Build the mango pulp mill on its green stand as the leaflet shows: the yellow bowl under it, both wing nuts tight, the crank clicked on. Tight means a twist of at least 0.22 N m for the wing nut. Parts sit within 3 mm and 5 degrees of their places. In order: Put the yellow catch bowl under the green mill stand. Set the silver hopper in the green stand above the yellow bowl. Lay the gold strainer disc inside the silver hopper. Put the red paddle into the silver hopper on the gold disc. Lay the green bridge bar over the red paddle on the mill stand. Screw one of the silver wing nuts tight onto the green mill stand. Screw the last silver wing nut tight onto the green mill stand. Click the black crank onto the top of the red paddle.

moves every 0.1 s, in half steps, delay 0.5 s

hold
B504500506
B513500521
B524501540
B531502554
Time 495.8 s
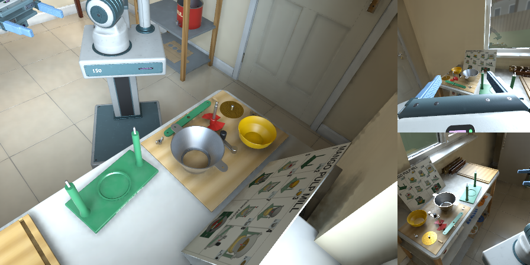C550 R405595421594507467467500406110e379533499

R503500497 B533502556
B529501546
B519501529
hold
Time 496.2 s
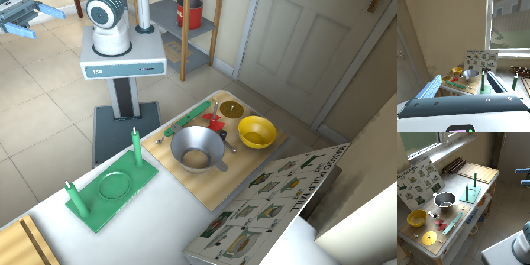C550 R411595415596507472472500404110e381533492

hold
R497500503
hold
hold
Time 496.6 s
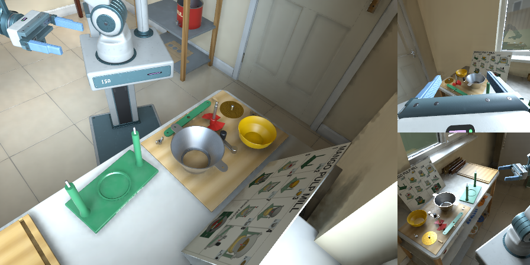C550 R429595403599507486486500401110e388533475

hold
R528510495501498504495
R560522491504494509487
R585532486507492513500
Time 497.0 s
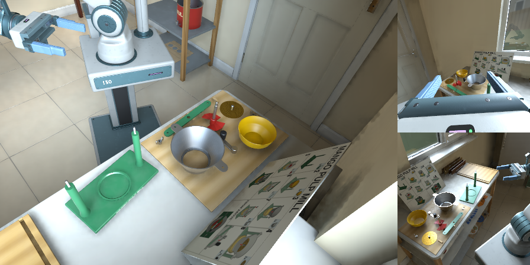C550 R428595403599507486486500401110e388533475

R595536484505494513494
R599538485505494513500
R601538484506492515494e511502462
R603540484504492517500
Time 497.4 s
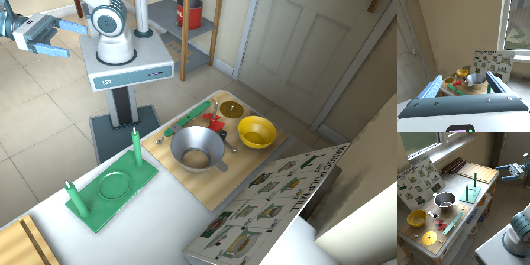C550 R432596403599509487487500401097e388532475

R601540483504492517495
R601538483504492517500
R599538483503492518495
R599538485503492518500
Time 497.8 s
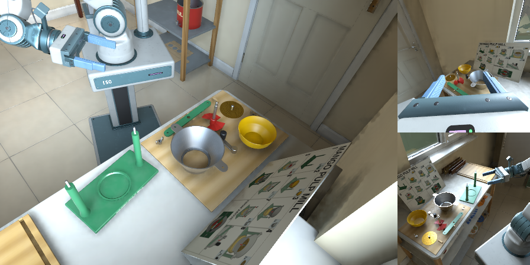C550 R456605399598520495494504400085e393532465

R601538483504492517495
R600540481504492517500
R598540481503494518494
R599538483503494518500e549526432
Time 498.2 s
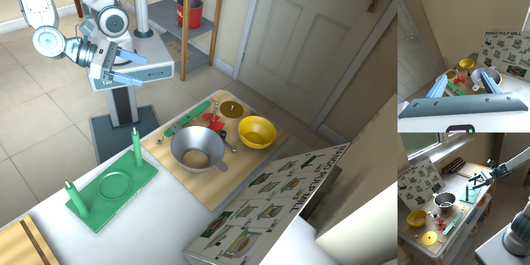C550 R478614396594533503500507400075e397534453

R601536483502492516495
R600538481504492516500
R600538481504494517495
R601538483503494518500
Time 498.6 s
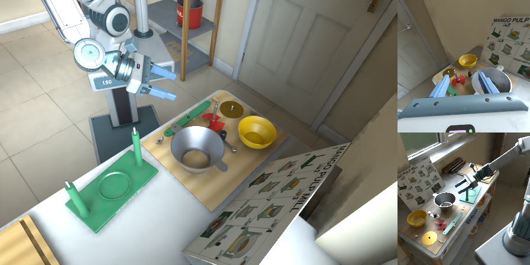C550 R500622392589544510506510401064e405539437

R599536483502492516495
R598538481504492516500
R598538481504492517493
R599538483503492520500
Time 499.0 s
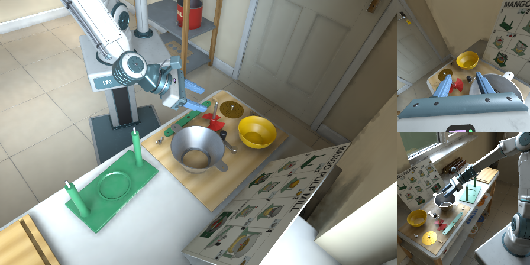C550 R522631389582554517510515402054e420545423

R599538483503492520500
R598538481502492516500
R596536482502494514500
R581530486501496512500
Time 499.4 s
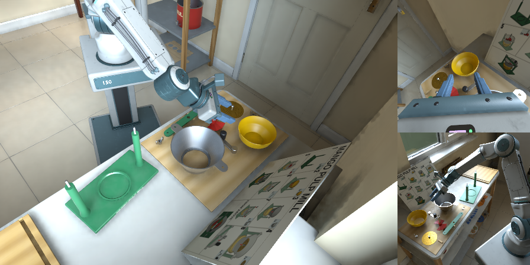C550 R541638386575562523515518403042e436550417

R561522489500496508503
R531512492499498504500
R507504496498500500495
R500498500
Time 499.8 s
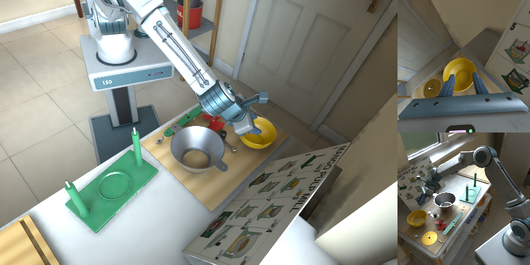C550 R565647382563572530519523405042e466565413

hold
hold
hold
hold
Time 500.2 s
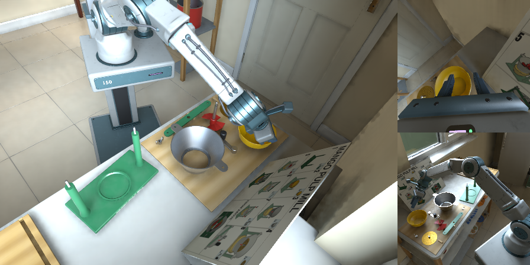C550 R573650380559574531520524405045e475573413

hold
R500522500502502501500
R500542502
R500550502
R500544500
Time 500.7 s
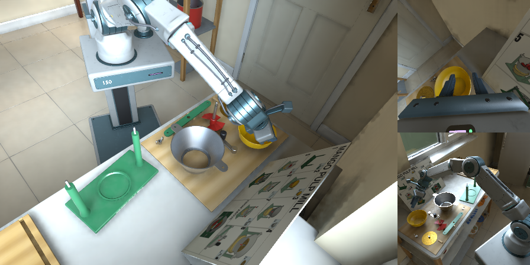C550 R573650380560574531519524405040e475572413

R498542500
R500542500
R498540500
R498534500
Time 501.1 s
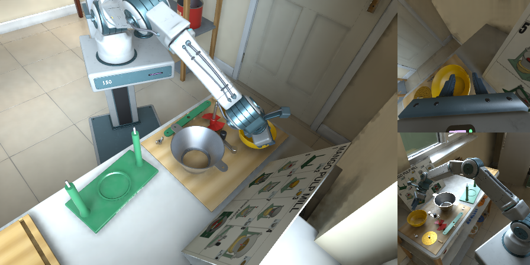C550 R573656380559574531518525405040e475575412

R500520500
R500508500
hold
hold
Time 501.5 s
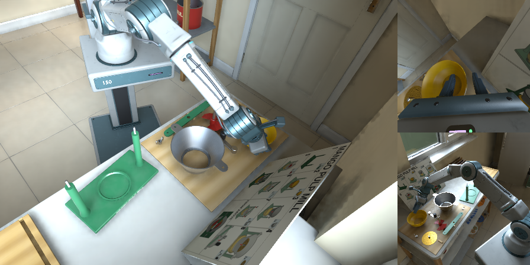C550 R573666380559574531519525405040e477581409

hold
R500498500500502500460
hold
R500500500500500500500
R500500500
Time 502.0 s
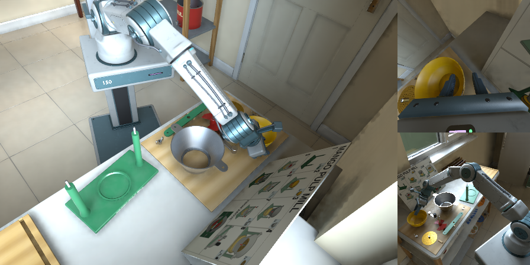C550 R573669380560574531518525405040e477582409

hold
hold
R496474499500502500500
R488448495500506500500
R472424487500518500500e462436512
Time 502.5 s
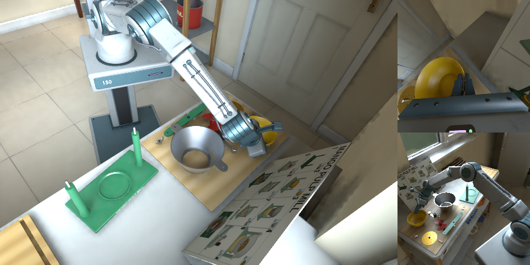C550 R573669380560574531518525405004e477582409

R458418480500528502500
R448410476500534500500
R447412476500536500500
R442416474500534502500
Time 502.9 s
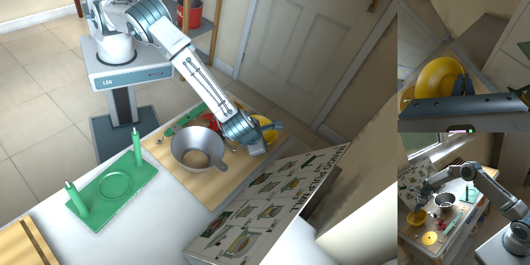C550 R572664380560574529516525404004e475578410

R437424473500532502500
R431446474500530500500
R425468474500530500500
R416482470500532500500
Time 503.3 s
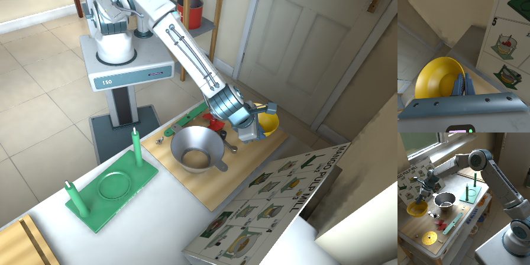C550 R563647376565574516496525403004e467564414

R409484467500536500500
R400486466500536500500
R398488464500536502500
R398490464500534502500
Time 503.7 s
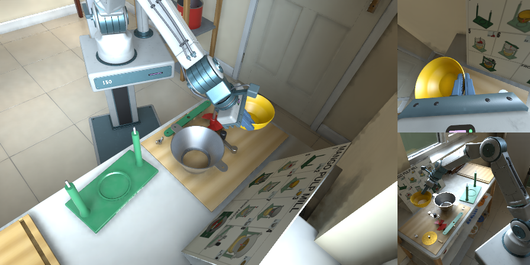C550 R547633369567575498470524408004e454546426

R397490467500534500500
R397490467500536500500
R396488465500536502500e468480529
R397488467500536502500e472484528
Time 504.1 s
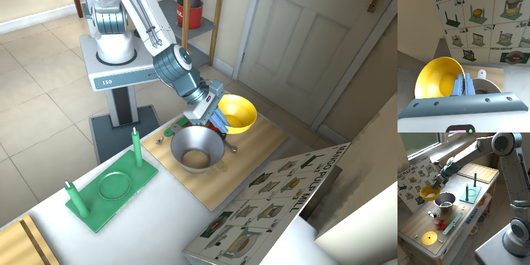C550 R529630362564574482449524417004e446540431

R394488465500536500500
R395490467500534500500
R395490467500534500500
R395490467500536502500
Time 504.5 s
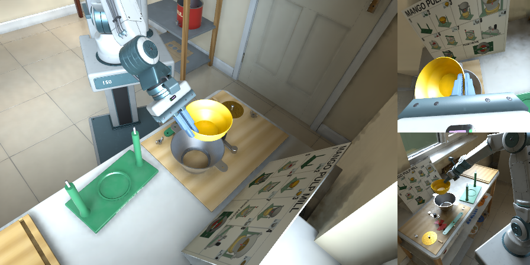C550 R506628355557575466429524434004e439534438

R395488467499536502500
R397490468498536500500
R400494472500536500500
R412504479500534500500
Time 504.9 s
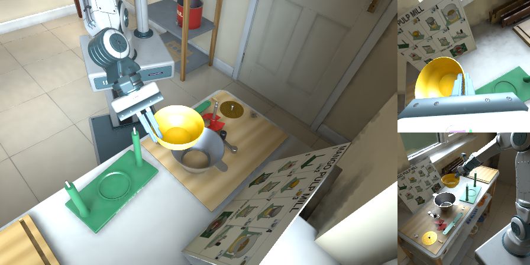C550 R483626347546575452414524455004e433531444

R426516486500532502500
R440548501500534502500
R456578515500534500500
R465596525500536500500
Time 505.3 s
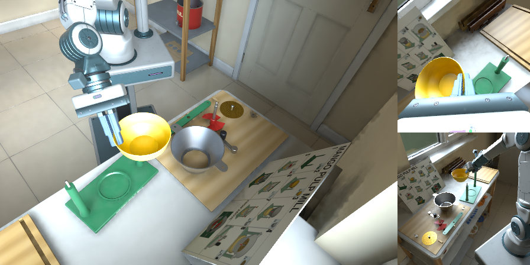C550 R460623340531575441405523479004e432530447

R469598531500536502500e440530449
R477592531498534500500e459534444
R482586527498530500500e475538442
R488570518500520500500e481536449
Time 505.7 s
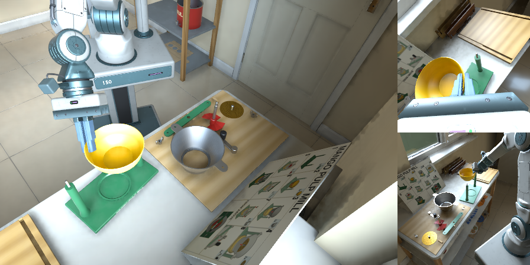C550 R445633339513575435403523507004e429531444

R492552510502510500500
R497528505
R500508502500500500500
hold
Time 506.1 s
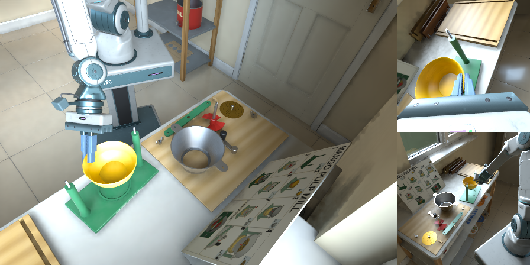C550 R439653346496574433408523531004e419538432

hold
hold
hold
hold
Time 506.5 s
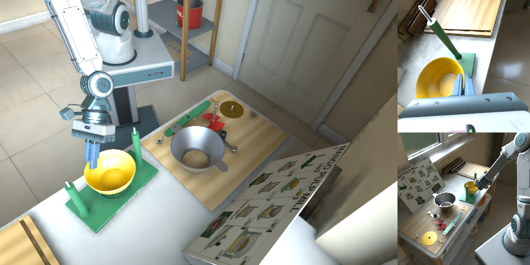C550 R438660347493575434409522536004e417542427

R499512496498500499500
R498522492495500497500
R498526492
R499522494497500497500e474524478
R501520498e470524481
R500518498e476522486
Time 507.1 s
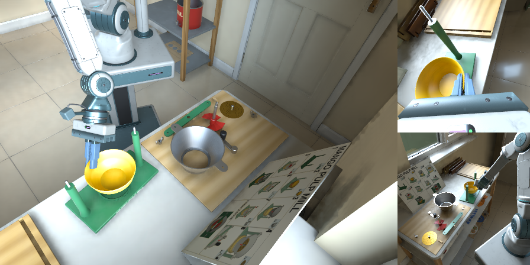C550 R438660347493575434409522535004e417542427

R500510500e487512491
Re495504497
hold
hold
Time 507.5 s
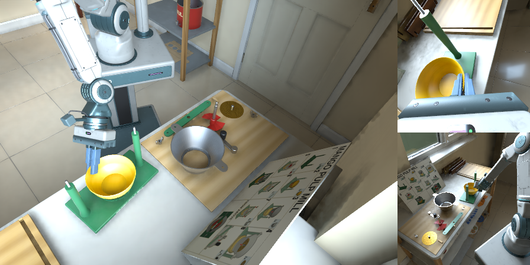C550 R438666345494573432410525535004e413547422

R500502502500500502536
hold
R500502500
hold
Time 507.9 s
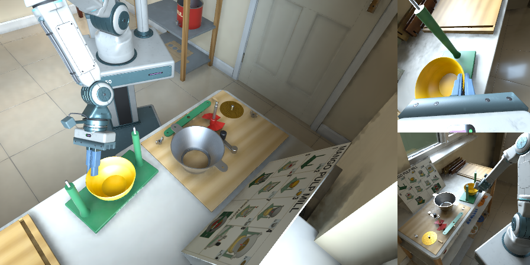C550 R438667345495573432410526535004e409550420

hold
hold
R503474505
R511450518
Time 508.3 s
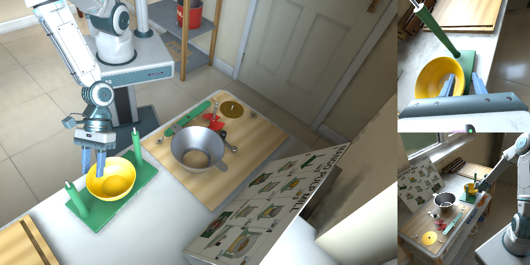C550 R438668345494573432410525535040e409550420

R527452549505500505500
R541470578511502510503
R550484590512502514500
R553490594514502515495
R560488588514502515500
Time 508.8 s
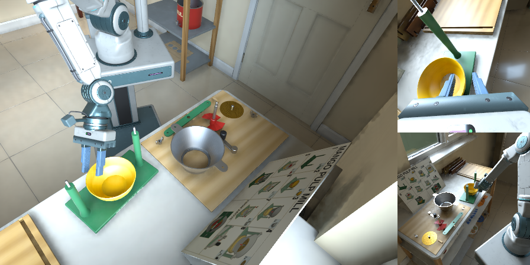C550 R439662347494573432410525535040e412546424

R571482575514504515500
R582474553516504514500e547490521
R589466533516502514500e537498507
R592460512516502514500e533506492
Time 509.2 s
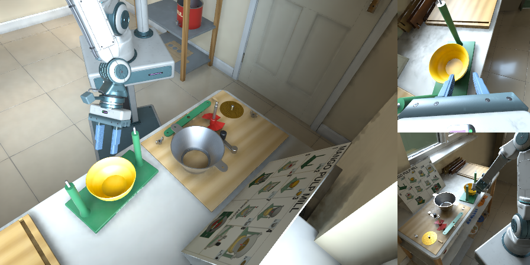C550 R449658365487578438408514537039e425536434

R596456494516502513503e533516475
R596460482516502513500e533526461
R595466478513502511495e540536453
R597476477513502511500e550546446
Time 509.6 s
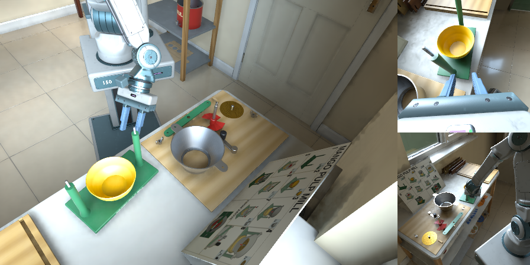C550 R463653377478581446408502540038e434534439

R599486475512502514500e562554443
R599498475512502514500
R599508475513502511500
R599518475513502511500
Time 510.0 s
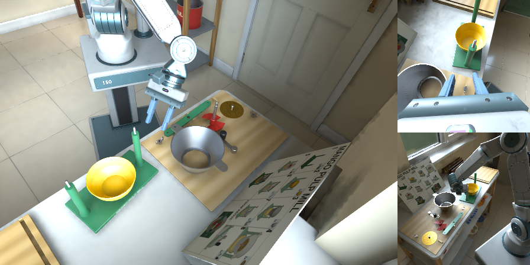C550 R486643375469585457409487540039e443539432

R599526475511500512500
R597532477511500510500
R593532476511502510500
R579528480508502508500
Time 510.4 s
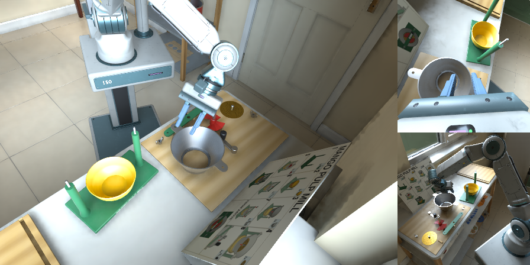C550 R508642370460585466412474540036e459553420

R564522484506500507500
R534510489
R509504496500500502500
hold
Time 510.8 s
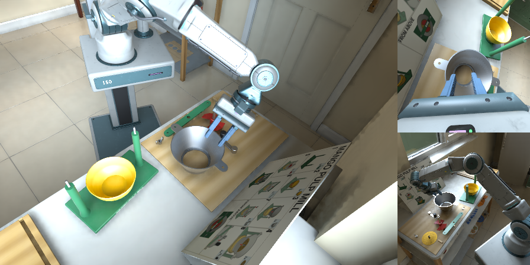C550 R529648365452584475415463538036e480574415

hold
hold
hold
hold
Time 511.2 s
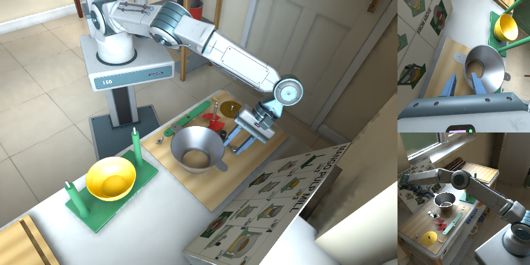C550 R538652363449583478417459537036e491587417

hold
R492516500
R483532498500498500500
R478538495
R478534495
R480532493
